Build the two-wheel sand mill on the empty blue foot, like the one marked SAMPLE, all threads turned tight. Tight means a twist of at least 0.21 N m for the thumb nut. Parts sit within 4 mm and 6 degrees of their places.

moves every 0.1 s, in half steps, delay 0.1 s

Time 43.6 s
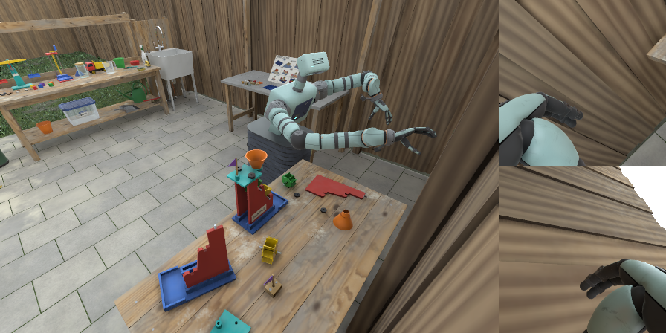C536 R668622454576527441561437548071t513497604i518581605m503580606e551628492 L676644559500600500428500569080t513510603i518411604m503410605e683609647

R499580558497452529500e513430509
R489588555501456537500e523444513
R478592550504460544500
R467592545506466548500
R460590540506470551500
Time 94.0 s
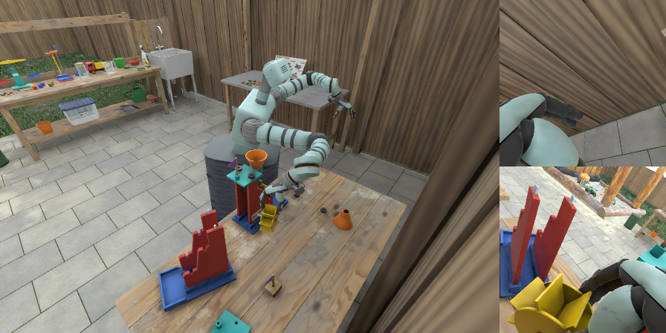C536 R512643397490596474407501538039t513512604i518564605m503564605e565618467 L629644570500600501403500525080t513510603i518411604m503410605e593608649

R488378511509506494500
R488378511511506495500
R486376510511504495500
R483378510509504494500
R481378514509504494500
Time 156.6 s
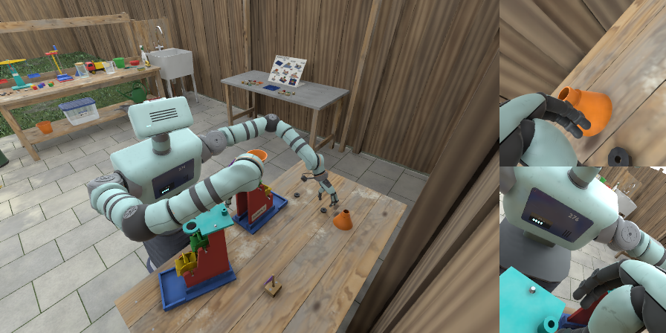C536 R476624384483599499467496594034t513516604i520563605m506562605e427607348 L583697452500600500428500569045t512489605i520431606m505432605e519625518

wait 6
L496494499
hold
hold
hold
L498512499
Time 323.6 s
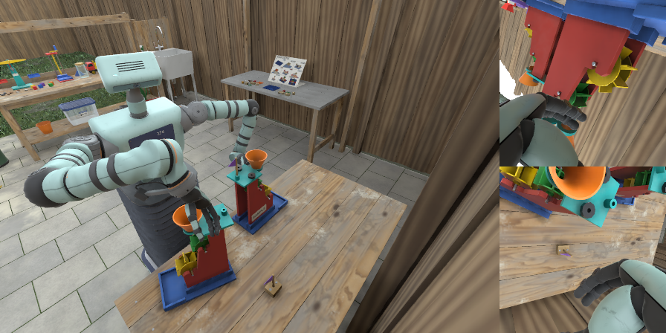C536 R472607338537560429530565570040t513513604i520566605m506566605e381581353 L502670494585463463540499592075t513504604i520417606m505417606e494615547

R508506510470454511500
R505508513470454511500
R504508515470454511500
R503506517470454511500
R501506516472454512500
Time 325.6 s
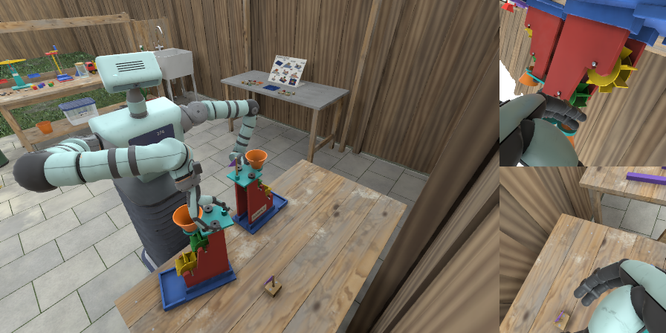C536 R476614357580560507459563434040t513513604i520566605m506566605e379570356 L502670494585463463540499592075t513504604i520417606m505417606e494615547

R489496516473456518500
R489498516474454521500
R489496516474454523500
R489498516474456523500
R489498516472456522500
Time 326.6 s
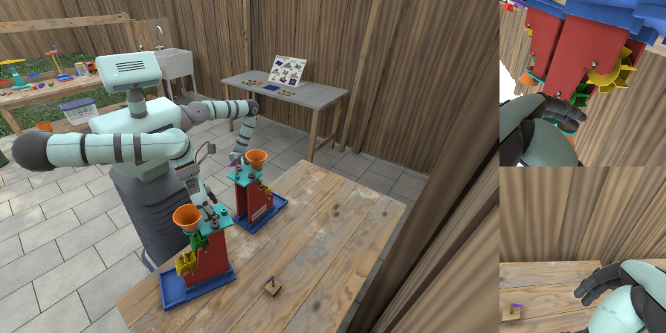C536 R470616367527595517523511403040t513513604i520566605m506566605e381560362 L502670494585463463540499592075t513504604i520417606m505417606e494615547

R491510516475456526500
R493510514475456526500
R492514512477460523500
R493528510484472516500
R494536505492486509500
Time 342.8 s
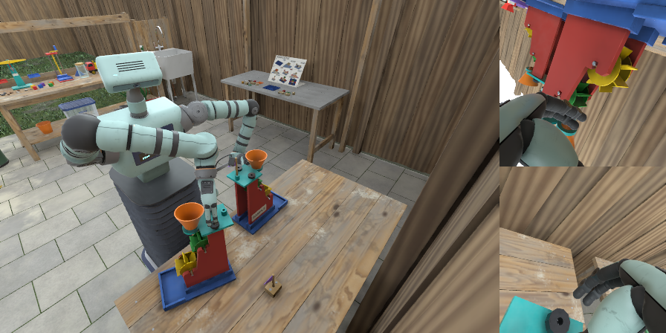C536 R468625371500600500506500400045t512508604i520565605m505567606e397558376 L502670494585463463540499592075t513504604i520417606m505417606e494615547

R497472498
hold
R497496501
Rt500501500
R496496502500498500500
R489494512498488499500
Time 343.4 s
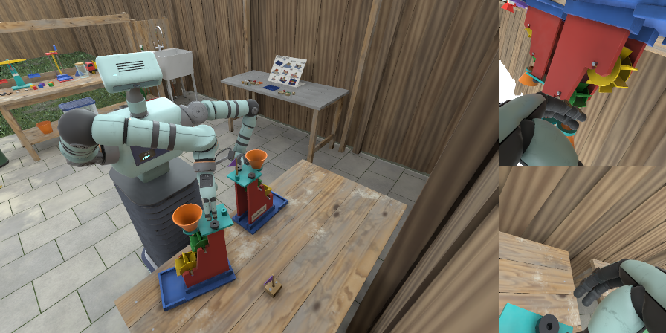C536 R468622372500600500508500400041t513512604i520565605m505566605e396556376 L502670494585463463540499592075t513504604i520417606m505417606e494615547

R484494523498476499500e483498486
R484494523500462500500
R486494517502450501500
R487494515500446500500
R489496516500444500500
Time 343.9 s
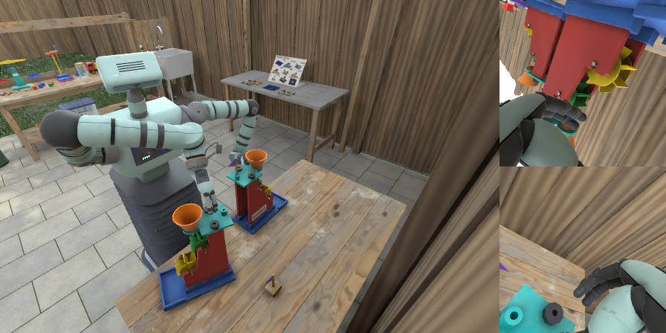C536 R465621377500600499543499410041t513512604i520565605m505566605e388555370 L502670494585463463540499592075t513504604i520417606m505417606e494615547

R489496516500442500500
R490496515500444500500
R490496515503444499500
R490496515503444499500
R488496514500444500500
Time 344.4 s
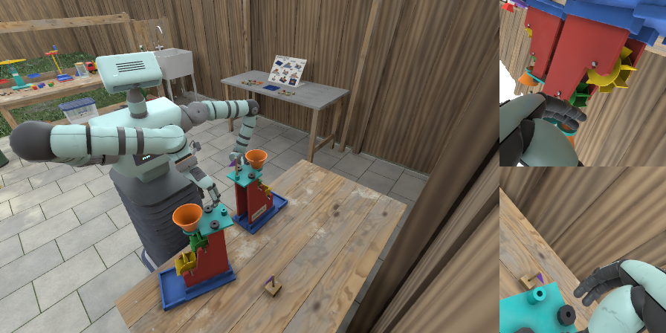C536 R463621382500600500587499450041t513512604i520565605m505566605e377559362 L502670494585463463540499592075t513504604i520417606m505417606e494615547

R489498516500444500500
R490500515500444500500
R490502515501446498500
R489516516503462499500
R486526517502482501500
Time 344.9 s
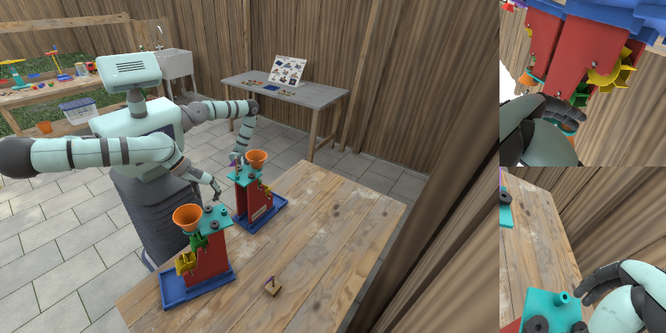C536 R461623386501600500600499491041t513512604i520565605m505566605e371565356 L502670494585463463540499592075t513504604i520417606m505417606e494615547

R490518510500494500500
R497504505500498500500
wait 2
R496498499
hold
R497504498
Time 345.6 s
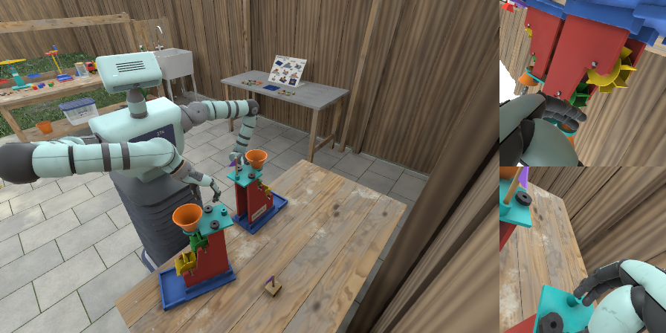C536 R460625387500600500600500494041t513512604i520565605m505566605e371566355 L502670494585463463540499592075t513504604i520417606m505417606e494615547

R499516497
R499530497
R499538497
R497536498
R496528499
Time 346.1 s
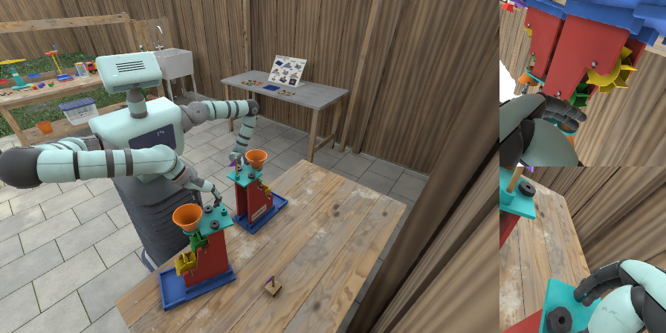C536 R460634386500600500600500494041t513512604i520565605m505566605e373570354 L502670494585463463540499592075t513504604i520417606m505417606e494615547

R496520499t500505500i500495500m500495500
R494512501500496500500
R494506501
R496502502500500500500t500504500i500496500m500495500
Ri500496500m500495500
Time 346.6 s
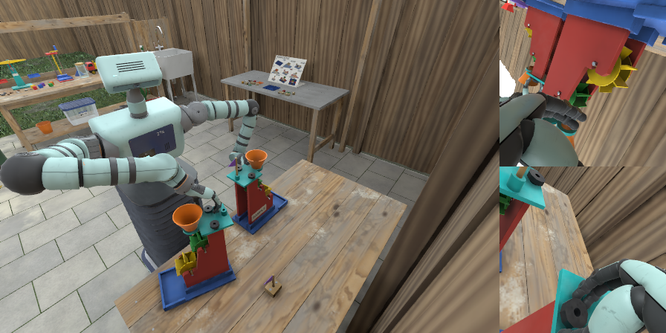C536 R460637386500600500600500496032t513517604i520561605m505561605e374572353 L502670494585463463540499592075t513504604i520417606m505417606e494615547

R497498501t500504500i500496500
Rt500504500i500501500m501500500
Rt500504500m500501500
Rt500505500
Rt500505500
Rt500505500
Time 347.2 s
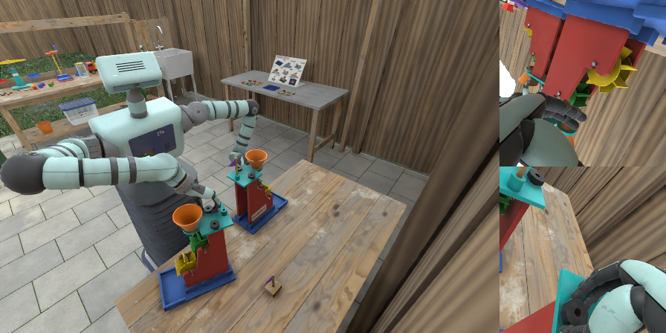C536 R460637387500600500600500495025t513522605i520560605m505559605e374572353 L502670494585463463540499592075t513504604i520417606m505417606e494615547

Rt501504499i499498500m500498499
Rt501514496i499492499m500492498
Rt503524491i498487497m500487496
R498498499500498500500t503527489i498486496m500487495
Rt503528489i498486496m500487495
R497498501
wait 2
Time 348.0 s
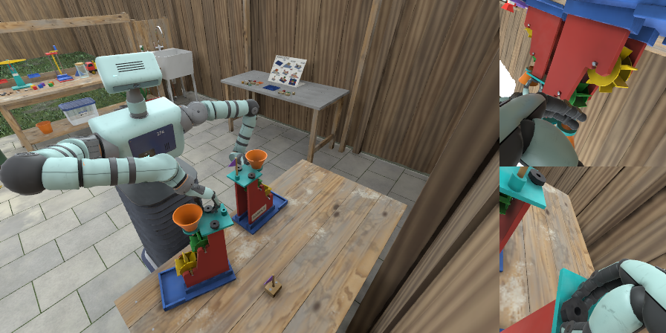C536 R460637386500600500600500496023t513522604i520559605m506557605e374572353 L502670494585463463540499592075t513504604i520417606m505417606e494615547

Rt501514496i499493499m500494498
Rt500500499i500499500m500499500
Rt500499500i500501500m500501500
Rt500499500i500502500m500501500
Rt500499500i500503500m500502500
Rt500498500i500503500m500503500
Rt500490500i500509500m500509500
Rt500489500i500510500m500509500
Rt500489500i500509500m500505500
Rt500496500i500506499m500501500
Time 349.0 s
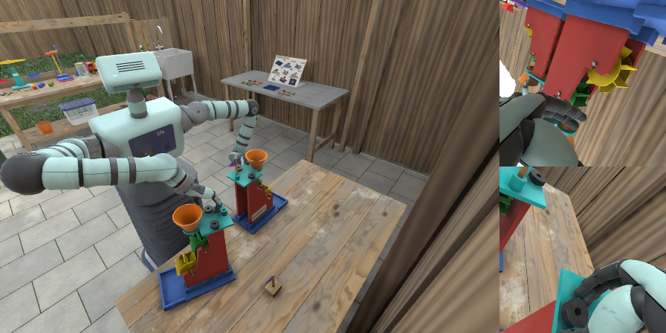C536 R460637386500600500600500496046t513510605i520570605m506567605e374572353 L502670494585463463540499592075t513504604i520417606m505417606e494615547

R497498501t500501500
R498498503500502500500i500498500
Rt500506500i500494501m500495500
hold
Rt500505500i500495500m500495500
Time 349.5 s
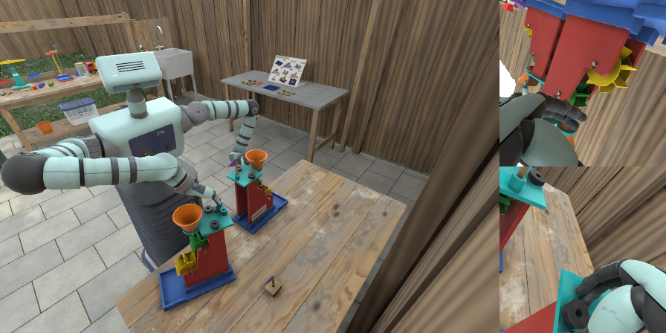C536 R460637387500600500600500495039t513515605i520568606m506563605e374571353 L502670494585463463540499592075t513504604i520417606m505417606e494615547

Rt500504500i500495500m500495500
Rt500504500i500495500m500495500
Rt500504500i500495500m500495500
Rt500504500i500495500m500501500
Rt500504500i500494500m500501500
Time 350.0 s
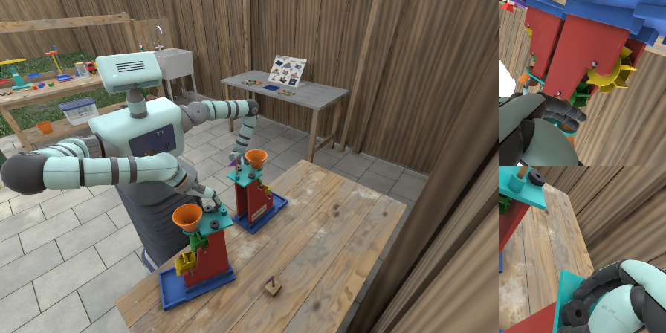C536 R460637387500600500600500495028t513520605i520562606m506559605e374571353 L502670494585463463540499592075t513504604i520417606m505417606e494615547

Rt500505500i500494500
Rt500505500i500494500
Rt500504499i500497499m500497499
Rt501515496i499492498m500492498
Rt502525491i498487496m499488496
Rt503528488i498486495m499487495
R497500501501498498500t503528488i498485495m499487495
Rt503527489m500486495
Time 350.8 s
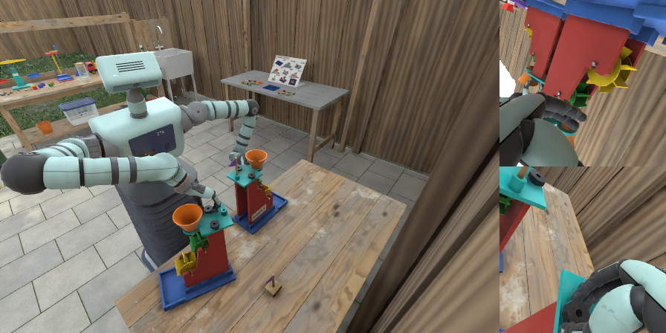C536 R460637387500600500600500496021t513524604i520557605m505558605e374572353 L502670494585463463540499592075t513504604i520417606m505417606e494615547

hold
hold
hold
R498498499500524500500
R498498499500548500500
R500498500498554499500
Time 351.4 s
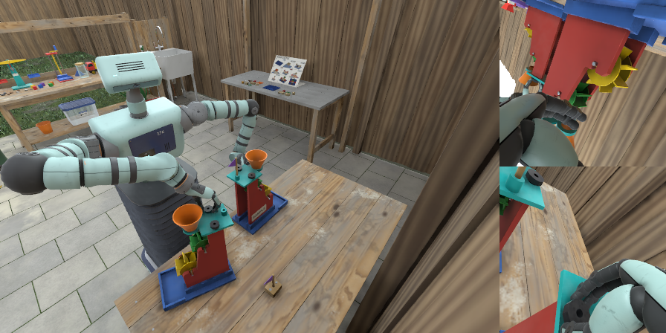C536 R460637387500600501598500479021t510524604i521557605m506558605e376570355 L502670494585463463540499592075t513504604i520417606m505417606e494615547

R499498502498552499500
R498498499500532500500t509527489
R498498499500512500500
Rt514527489
hold
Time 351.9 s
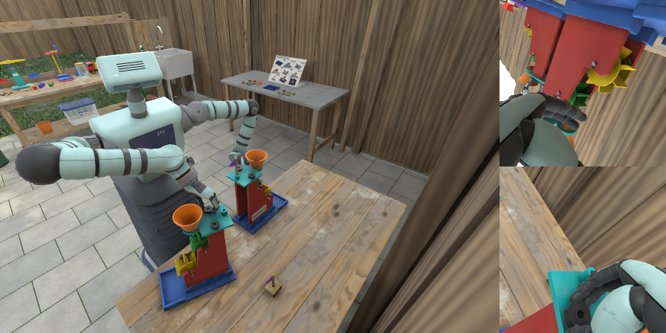C536 R460637387501600500590500456020t506524604i521555605m506558605e380568357 L502670494585463463540499592075t513504604i520417606m505417606e494615547

R497498498500502500500
R498498499500516500500t515528489
R498498499500528500500
R497498501500522500500
Rt516528488i497487496
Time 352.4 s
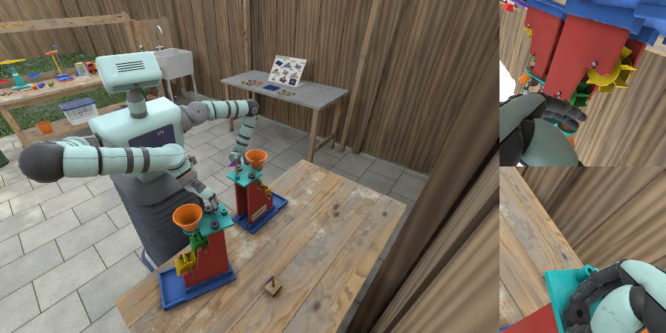C536 R460637387501600500584500445020t506524604i521555605m506558605e383567359 L502670494585463463540499592075t513504604i520417606m505417606e494615547

hold
Rt518528488
R498498499500504500500
R498498499500518500500
R500498500500530500500t518529487i497486495m498486494
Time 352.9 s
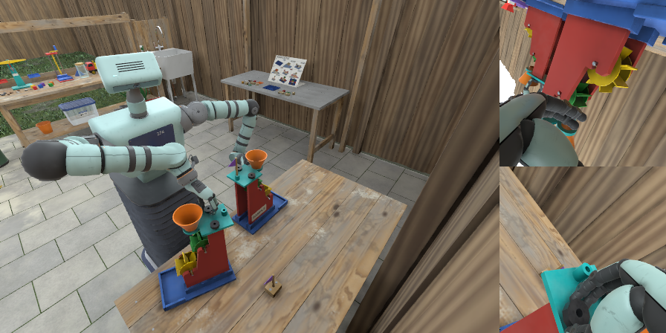C536 R460637387501600500580500440020t507524604i521555605m506557605e384567360 L502670494585463463540499592075t513504604i520417606m505417606e494615547

R499498502500522500500
R499498502500510500500
R498498499
hold
R497498501500502500500t513522492i497489497m500491497
R499498502500496500500t505508498i499496499m500497499
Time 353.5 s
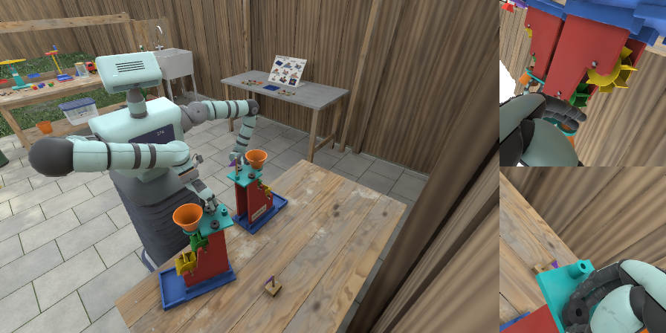C536 R460637387501600500575500433019t507524604i521555605m505557605e386566361 L502670494585463463540499592075t513504604i520417606m505417606e494615547

R500498500500490500500t500499500i500501500m500501500
R498498499500486500500t500499500i500501500m500501500
R497498501500484500500t501499500i500502500m500502500
R497494501500490500500t502499500i500503500m500503500
R497490501t503494500i500507500m500506500
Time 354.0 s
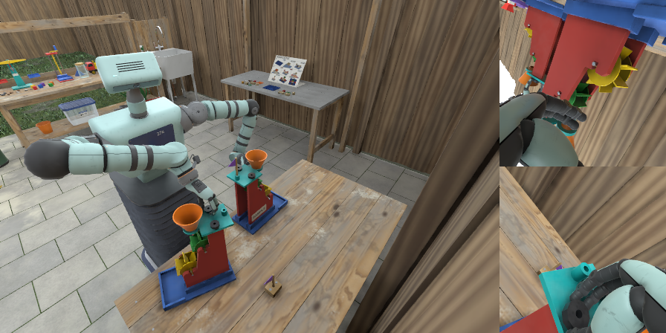C536 R460637387500600500582500443025t506521604i521557605m505559605e383567360 L502670494585463463540499592075t513504604i520417606m505417606e494615547

R497478501t505489500i499509500m500508500
R497468501t506490500i499506500m500506500
R496458499t504495500i499503500m501502500
R496452499t502500500
R497450501
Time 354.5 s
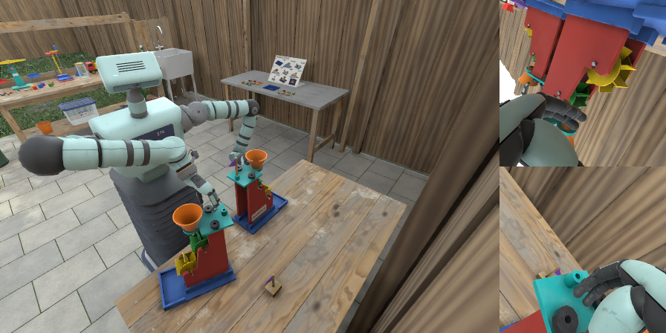C536 R460630387500600500582500443042t512511604i520565605m505566605e381563361 L502670494585463463540499592075t513504604i520417606m505417606e494615547

R497454501
R497470501
hold
hold
hold
